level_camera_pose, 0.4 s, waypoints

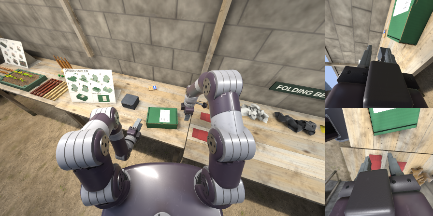R 162 654 453, 0 100 0, 5 0 100, 50. L -153 678 411, 27 13 96, 0 99 -13, 40. Base. Head 0 51. Camera 1654, 0 78 62, 100 0 0
R540663363500600500505500600050 L462670353527513596500599487040 B500500500 E500500

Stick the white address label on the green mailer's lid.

done
